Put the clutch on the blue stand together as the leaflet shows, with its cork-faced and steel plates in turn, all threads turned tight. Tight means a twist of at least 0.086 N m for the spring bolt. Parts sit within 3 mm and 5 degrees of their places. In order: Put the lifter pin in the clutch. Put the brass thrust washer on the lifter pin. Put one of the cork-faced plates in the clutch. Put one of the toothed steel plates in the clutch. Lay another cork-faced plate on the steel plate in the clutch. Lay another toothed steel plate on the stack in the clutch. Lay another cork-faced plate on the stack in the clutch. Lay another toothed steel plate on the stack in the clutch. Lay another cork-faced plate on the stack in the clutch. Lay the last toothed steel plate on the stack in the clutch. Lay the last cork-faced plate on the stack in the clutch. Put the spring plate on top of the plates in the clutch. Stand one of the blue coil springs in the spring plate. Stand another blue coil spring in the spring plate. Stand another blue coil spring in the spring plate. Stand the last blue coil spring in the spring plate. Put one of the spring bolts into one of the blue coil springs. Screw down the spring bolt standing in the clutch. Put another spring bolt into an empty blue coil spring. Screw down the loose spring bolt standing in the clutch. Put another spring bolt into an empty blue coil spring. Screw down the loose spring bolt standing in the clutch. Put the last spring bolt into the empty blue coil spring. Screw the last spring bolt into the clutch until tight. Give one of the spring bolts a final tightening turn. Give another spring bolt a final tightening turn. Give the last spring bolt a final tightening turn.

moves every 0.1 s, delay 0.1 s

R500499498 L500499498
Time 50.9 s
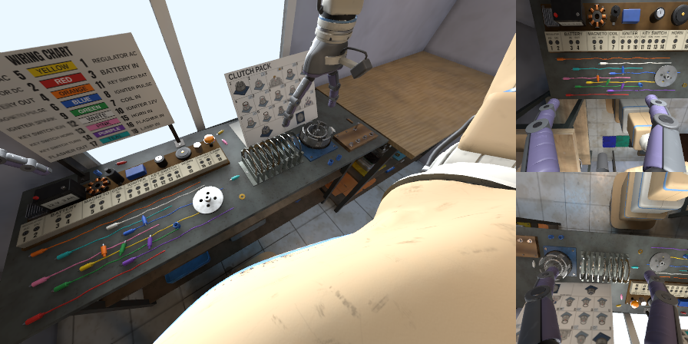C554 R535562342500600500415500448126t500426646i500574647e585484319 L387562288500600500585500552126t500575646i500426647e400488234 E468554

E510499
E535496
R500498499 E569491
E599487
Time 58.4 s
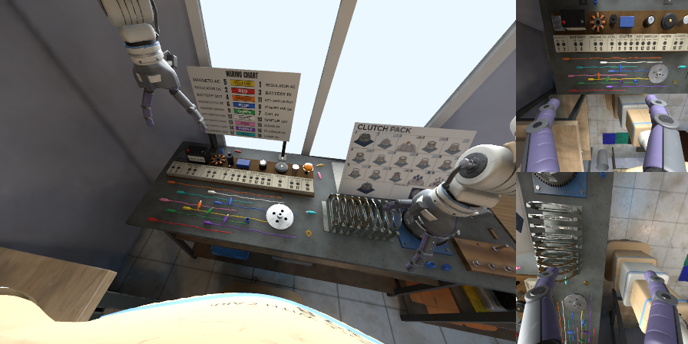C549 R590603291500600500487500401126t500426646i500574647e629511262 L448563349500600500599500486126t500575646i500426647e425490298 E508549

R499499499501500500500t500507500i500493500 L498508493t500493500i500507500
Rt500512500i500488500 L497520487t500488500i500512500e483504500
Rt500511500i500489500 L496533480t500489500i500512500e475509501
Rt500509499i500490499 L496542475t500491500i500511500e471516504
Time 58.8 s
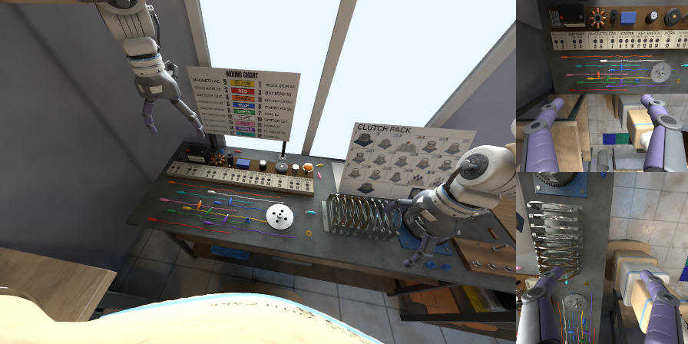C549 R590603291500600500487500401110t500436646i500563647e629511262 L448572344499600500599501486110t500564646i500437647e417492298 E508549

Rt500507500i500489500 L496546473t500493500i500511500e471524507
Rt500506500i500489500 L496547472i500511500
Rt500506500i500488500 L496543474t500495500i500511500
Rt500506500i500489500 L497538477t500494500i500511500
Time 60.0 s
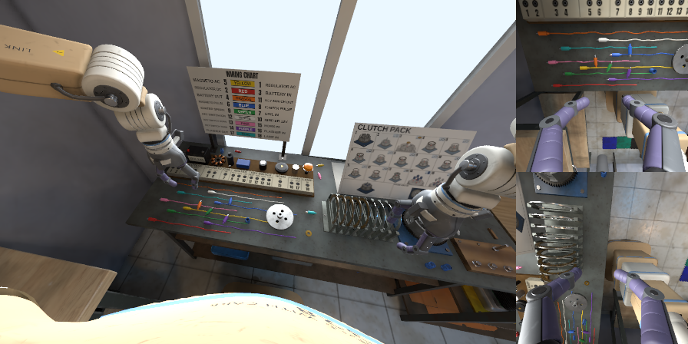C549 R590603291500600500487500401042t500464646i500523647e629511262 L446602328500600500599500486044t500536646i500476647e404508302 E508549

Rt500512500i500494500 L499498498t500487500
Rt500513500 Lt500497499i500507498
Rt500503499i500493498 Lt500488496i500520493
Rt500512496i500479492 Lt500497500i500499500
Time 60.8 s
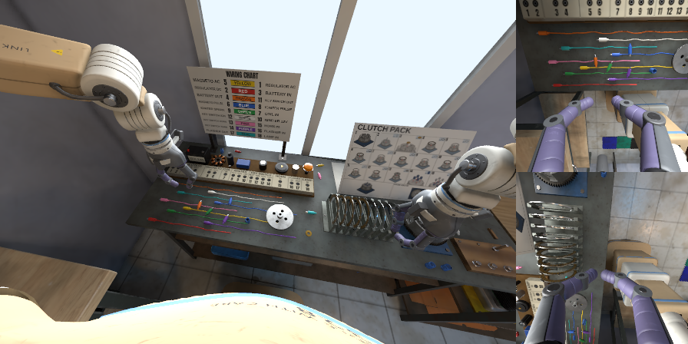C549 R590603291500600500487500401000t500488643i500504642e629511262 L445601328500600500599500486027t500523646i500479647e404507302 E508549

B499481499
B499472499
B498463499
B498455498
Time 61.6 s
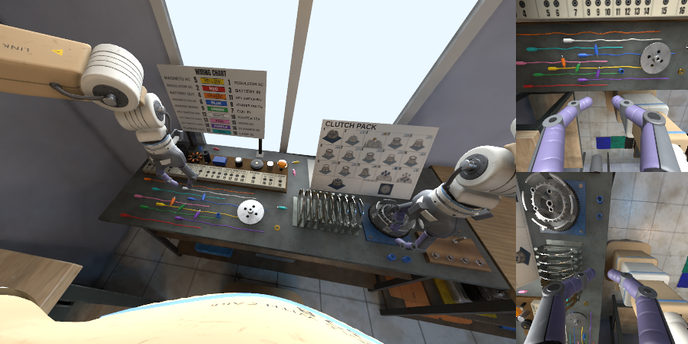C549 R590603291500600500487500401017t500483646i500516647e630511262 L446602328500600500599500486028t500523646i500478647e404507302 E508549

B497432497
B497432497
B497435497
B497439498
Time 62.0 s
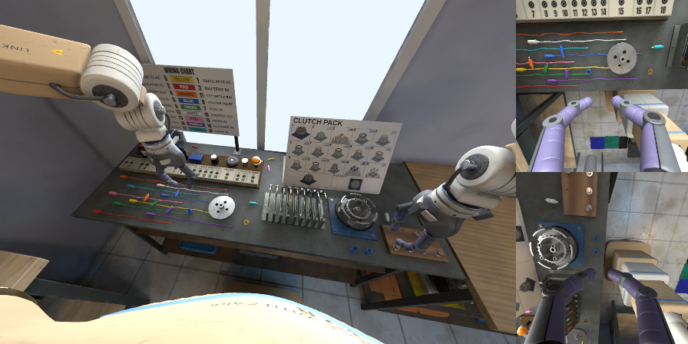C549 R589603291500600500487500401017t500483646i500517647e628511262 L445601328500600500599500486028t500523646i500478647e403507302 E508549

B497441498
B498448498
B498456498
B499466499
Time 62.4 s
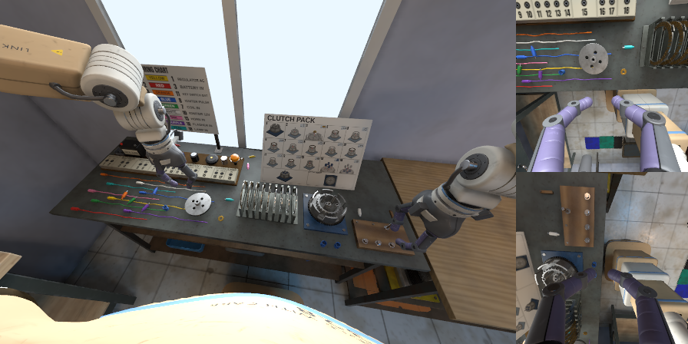C549 R589603291500600500487500401017t500483646i500517647e628511262 L445601328499600500599501486028t500523646i500478647e402507302 E508549

B499475499
B499484499
hold
hold
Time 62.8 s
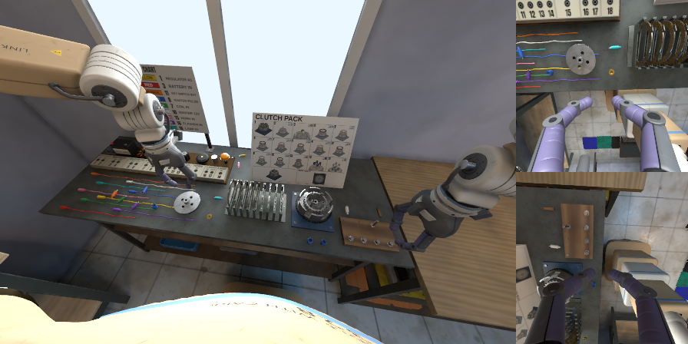C549 R589603291500600500487500401017t500483646i500517647e628511262 L445601328500600500599500486028t500523646i500478647e402508302 E508549

hold
hold
hold
R505506506
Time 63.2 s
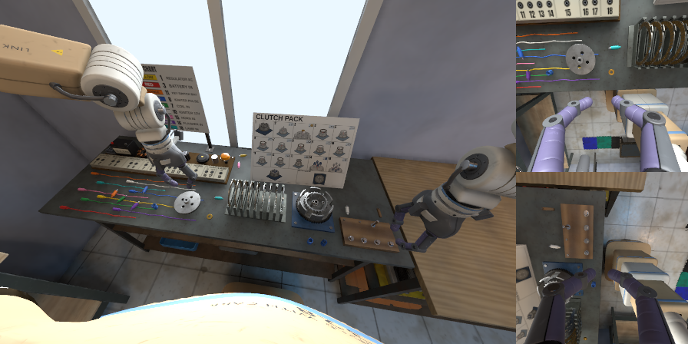C549 R590603291500600500487500401017t500483646i500517647e629511262 L446601328500600500599500486028t500523646i500478647e404507302 E508549

R510515514
R516524523
R522531529
R525535532e496527515
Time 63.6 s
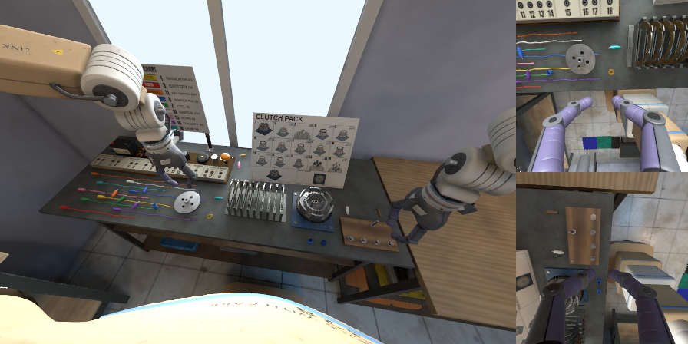C549 R596613300500600499487499401017t500482646i500517647e629517266 L445601328500600500599500486028t500523646i500478647e404507302 E508549

R525536533501501500500e496529515
R523533531e492525516
R521529528e491523515
R515522521e491522512
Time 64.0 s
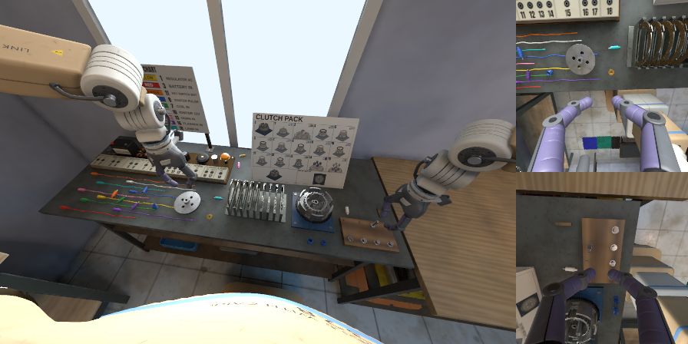C549 R606628314499600499486499401017t500482646i500517647e626529272 L445602327500600500599500486028t500523646i500478647e404507302 E508549

R510514514e493514509
R504506507e497509505
Re498502503
hold
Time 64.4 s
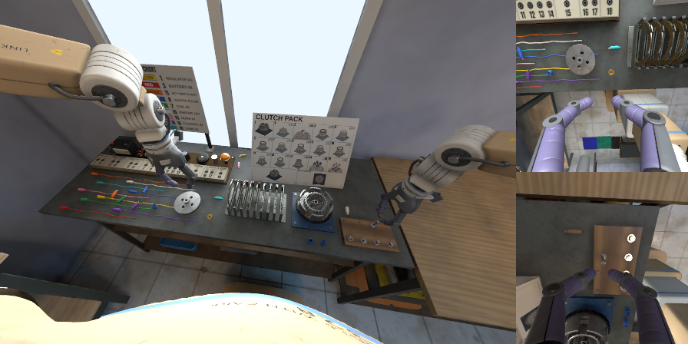C549 R609632317500600500486500401017t500482646i500517647e624533274 L445602327500600500599500486028t500523646i500478647e404507302 E508549

hold
R500499498
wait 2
R501498498
hold
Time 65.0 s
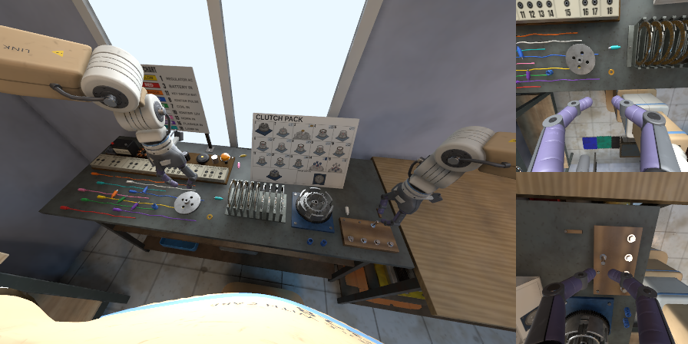C549 R609633317500600500486500401017t500482646i500517647e625532274 L445602327500600500599500486028t500523646i500478647e404508302 E508549

hold
R500499499
hold
R500505498
R500515498
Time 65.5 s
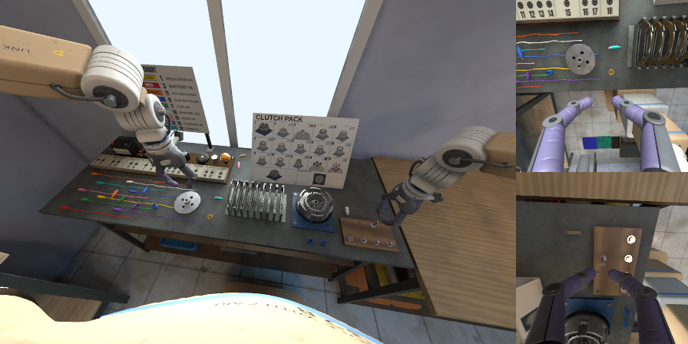C549 R610633317500600500486500401017t500482646i500517647e625533274 L445602327500600500599500486028t500523646i500478647e404508302 E508549

R500521498
R500521499
R499515499t500505500i500495500
R500506499
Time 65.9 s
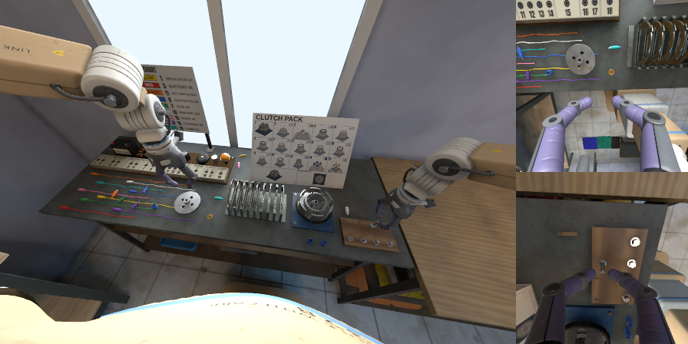C549 R610642317500600500486500401017t500483646i500517647e623539275 L445602327500600500599500486028t500523646i500478647e404508302 E508549

Rt500505500i500495500
Rt500505500i500495500
R499498499t500505500i500495500
Rt500502500i500497500
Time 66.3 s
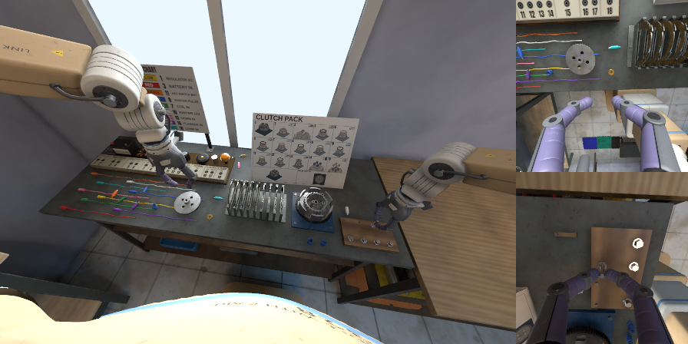C549 R610643317500600500486500401006t500489646i500511647e623539275 L445602327500600500599500486028t500523646i500478647e404508302 E508549

Rt500505498i500491496
Rt500511494i500482490
Rt500515491i500476486
Rt500515492i500477488
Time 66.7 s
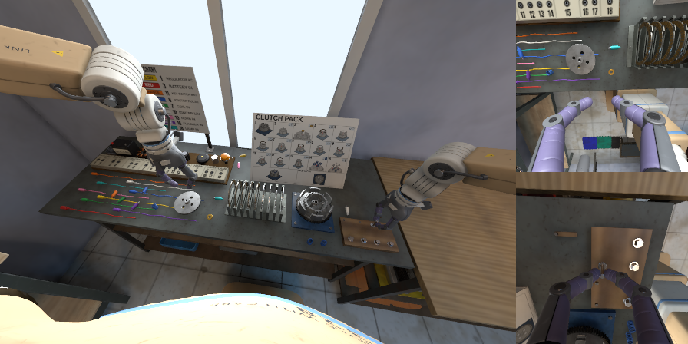C549 R610643317500600500486500401002t500490646i500509646e623539275 L445602327500600500599500486028t500523646i500478647e404508302 E508549

R500496498t500515493
R500493499t500513494i500481491
R499490499t500508497i500488495
R499489498t500507497i500490496
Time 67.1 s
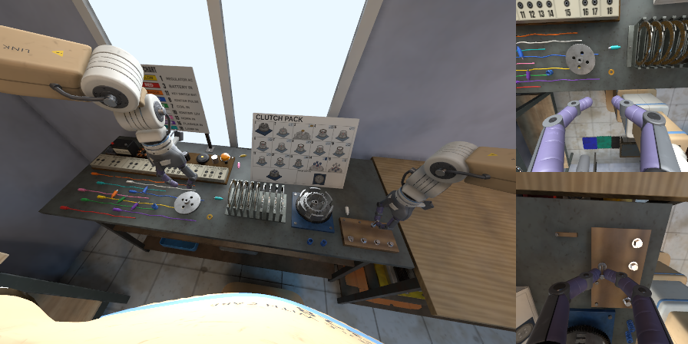C549 R610641317500600500486500401002t500490645i500509646e624538275 L445602327500600500599500486028t500523646i500478647e404508302 E508549

R497485499
R493478501t500507497
R480474506
R462474512
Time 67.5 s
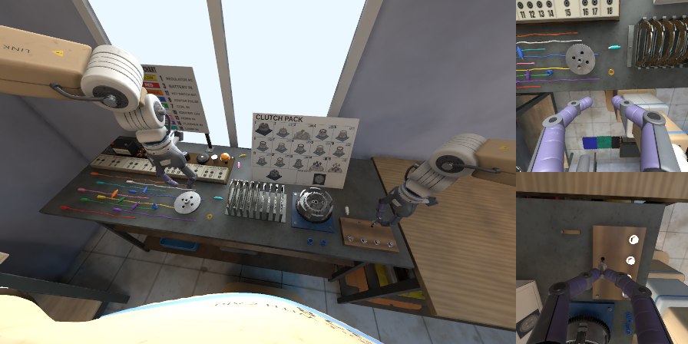C549 R608634318500600501486500401003t500490646i500509646e623533275 L445602327500600500599500486028t500523646i500478647e404508302 E508549

R450475516
R446475517
R445475517
R445475517
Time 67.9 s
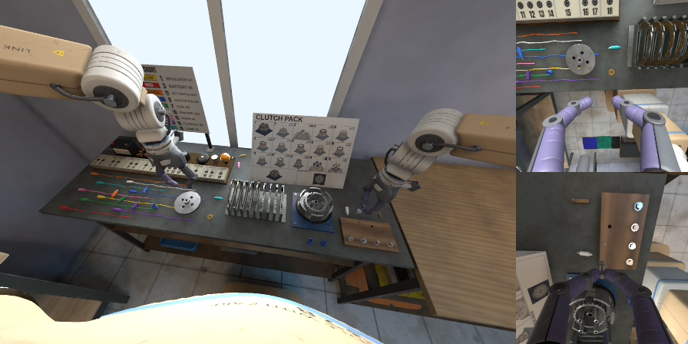C549 R587624325500600500486500401003t500490646i500509646e611529285 L445602327500600500599500486028t500523646i500478647e404508302 E508549

R446475517
R446475517
R454485514e455493514
R468504509
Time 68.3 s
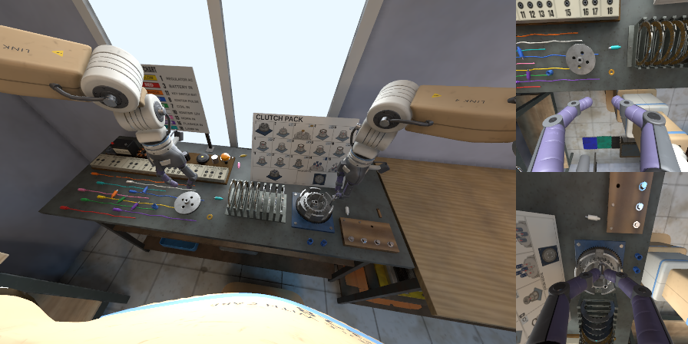C549 R564614333500600500486500401003t500490646i500509646e592525292 L446602327500600500599500486028t500523646i500478647e404508302 E508549

R484518504
R495523501t500508497i500488495
R500517499t500507497i500490496
R502507498
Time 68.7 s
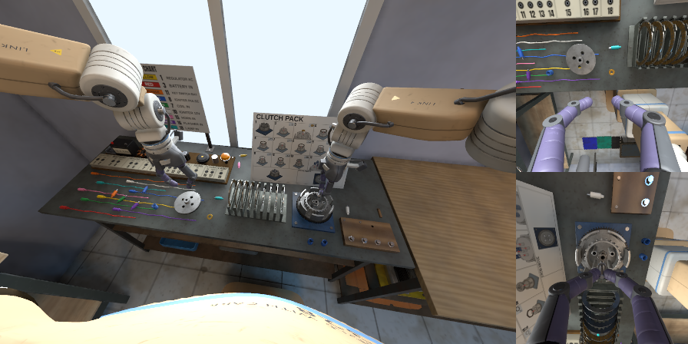C549 R558621335500600500486500401003t500490646i500509646e586530294 L446601327500600500599500486028t500523646i500478647e404507301 E508549

hold
hold
hold
hold
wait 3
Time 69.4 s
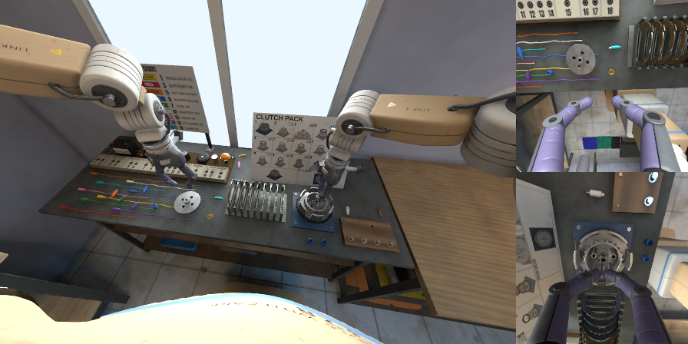C549 R558622335500600500486500401003t500490646i500510646e587530294 L446601327500600500599500486028t500523646i500478647e404507302 E508549

hold
R501500497
R501502496
R501502497
R501503497
R501507498
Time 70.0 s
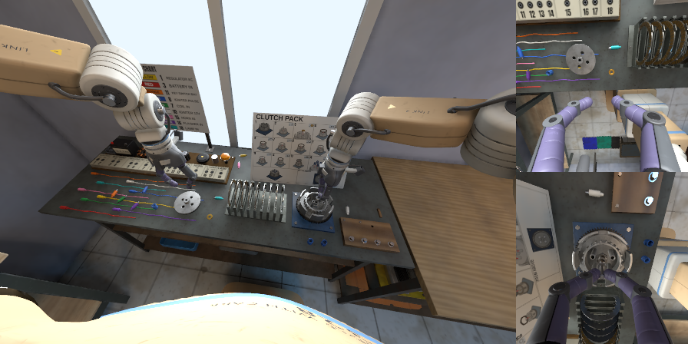C549 R558623334500600500486500401003t500490646i500510646e587531294 L446601327500600500599500486028t500523646i500478647e404507302 E508549

R501510498
R500511498
R500511498
R500506499
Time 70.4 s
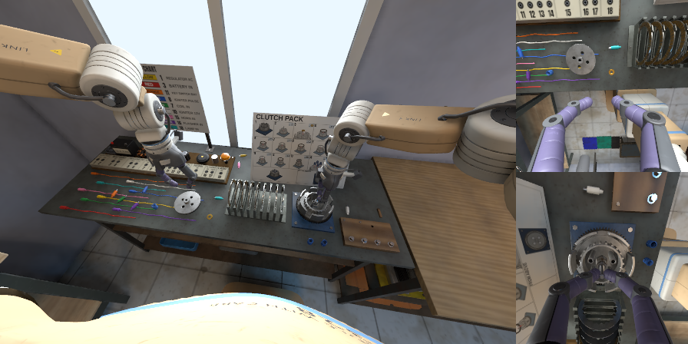C549 R558629334500600500486500401003t500490646i500510646e586534294 L446601327500600500599500486028t500523646i500478647e404507302 E508549

hold
R501499498
hold
hold
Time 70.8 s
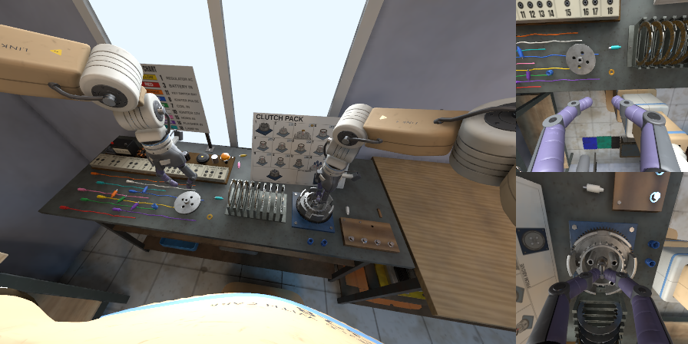C549 R558629334500600500486500401003t500490646i500510646e586535294 L446601327500600500599500486028t500523646i500478647e404507302 E508549

hold
Rt500504499i500495498
Rt500501500i500499500
Rt500498500i500502500
Rt500496500i500504500
Rt500495500i500504500
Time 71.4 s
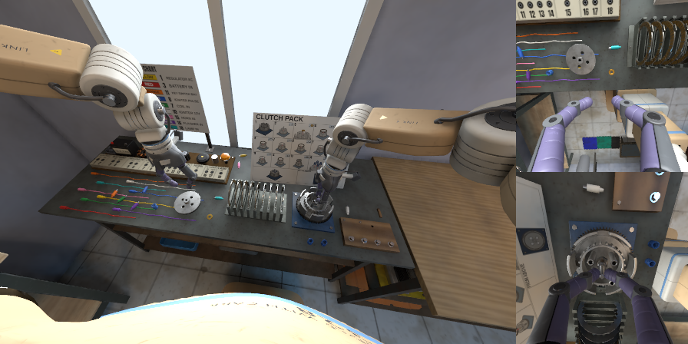C549 R558629334500600500486500401006t500488646i500511647e586535294 L446601327500600500599500486028t500523646i500478647e404507302 E508549

hold
Ri500503500
hold
R501493498
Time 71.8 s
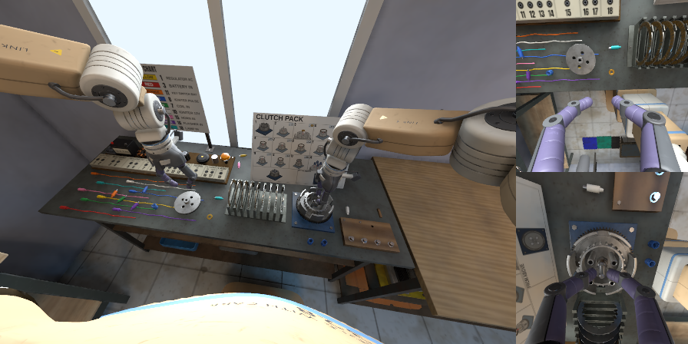C549 R558629334500600500486500401015t500484646i500515647e586535294 L446601327500600500599500486028t500523646i500478647e404507302 E508549

R501483498
R500477499
R500476499
R501482498
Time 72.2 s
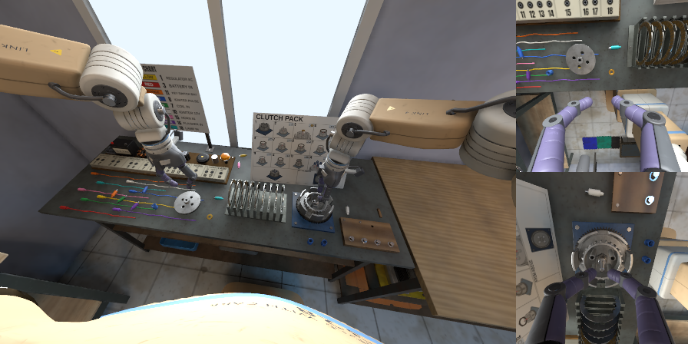C549 R558622334500600500486500401015t500484646i500516647e588530294 L446601327500600500599500486028t500523646i500478647e404507302 E508549

R501491498
hold
hold
Rt500499500
Rt500491503i500508503
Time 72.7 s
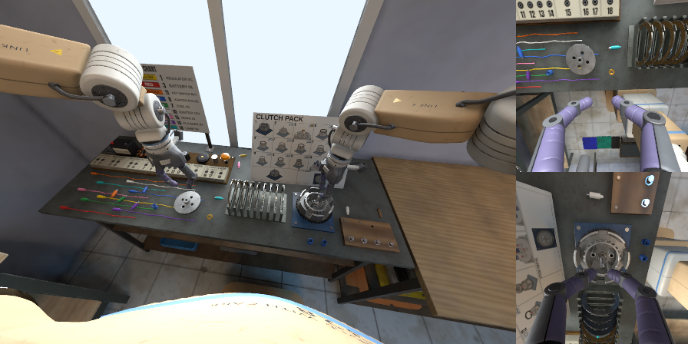C549 R558620334500600500486500401016t500484646i500516647e588528294 L446601327500600500599500486028t500523646i500478647e404507302 E508549

Rt500473505i500527505
Rt500455503i500546503
Rt500456498i500549497
Rt500468495
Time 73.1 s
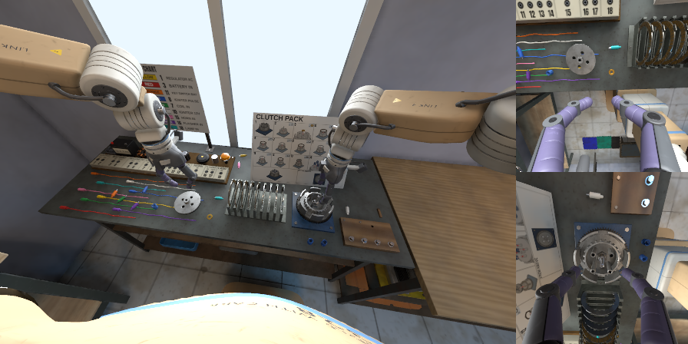C549 R558620334500600500486500401098t500442651i500556652e588528294 L446601327500600500599500486028t500523646i500478647e404507302 E508549

Rt500484495i500518495
hold
hold
hold
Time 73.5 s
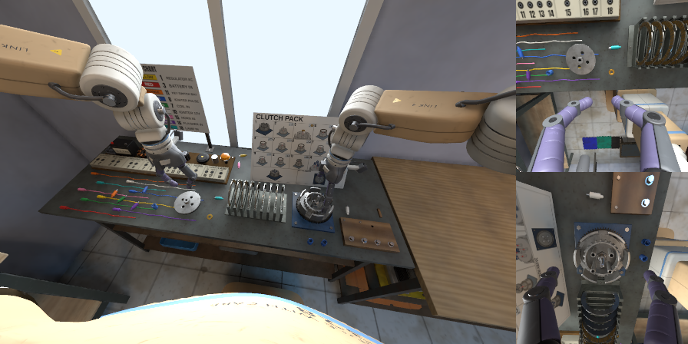C549 R558620334500600500486500401126t500426646i500574647e588528294 L446601327500600500599500486028t500523646i500478647e404507302 E508549

R503496493500506500500t500505501i500494500
R506493486500513500500t500513500i500488500
R510490478500523500500t500513500e520493494
R514487471500531500500t500510499i500490499e526486490
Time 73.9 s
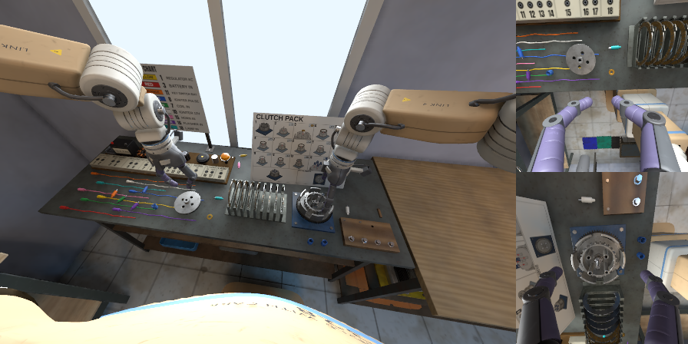C549 R560617329500600501467501406110t500437646i500563647e594527292 L446602327500600500599500486028t500523646i500478647e404507301 E508549

R516486467499535500500t500506500i500490500e527484488
R516485466499536501500t500505500i500489500e526484486
R514487470499532501500t500505500i500488500e521485487
R512489474499527500500t500506500i500489499
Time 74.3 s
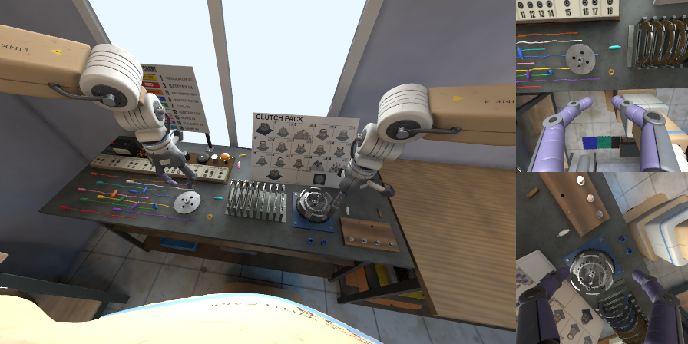C549 R566612317500600501426500433090t500444646i500551647e605520286 L445601327500600500599500486028t500523646i500478647e404507302 E508549

R509491481499520500500t500507500i500489494
R506494487499513500500t500508500i500488489
R503497493499507500500t500508499i500487485
Rt500508495i500489489
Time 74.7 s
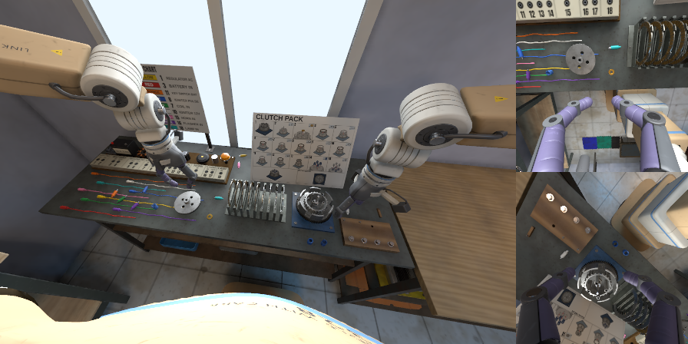C549 R569610311500600501413500450068t500452646i500537639e610519283 L445602327500600500599500486028t500523646i500478647e404507302 E508549

Rt500508492i500490494
Rt500508489i500497498
Rt500511488i500496499
Rt500510492i500498500
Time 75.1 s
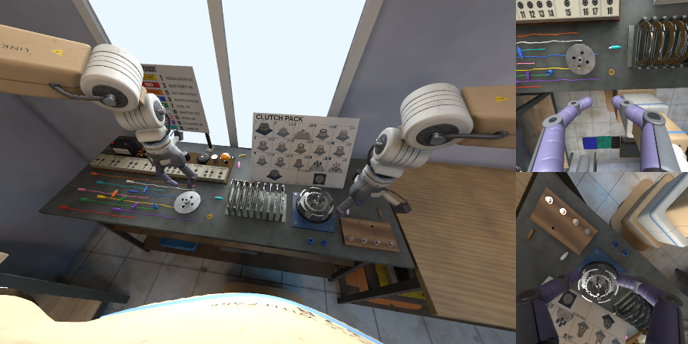C549 R569610311500600500413500451045t500465634i500527630e610519283 L445602327500600500599500486028t500523646i500478647e404507302 E508549

Rt500508496 B499504504
Ri500500501 B497514512
Rt500496504i500495499 B495525521
Rt500493503i500499500 B493535530
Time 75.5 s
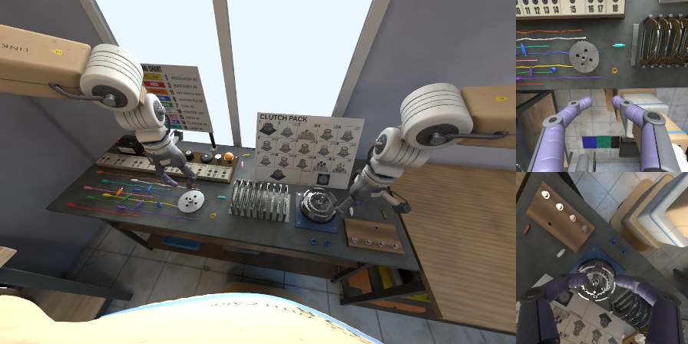C549 R568610311499600500413499451037t500472631i500525631e608519283 L445601327499600500599501486028t500523646i500478647e402507302 E508549

Rt500503499 B490545538
Rt500506497 B488552544
B487555547
Ri500501500 B486559551
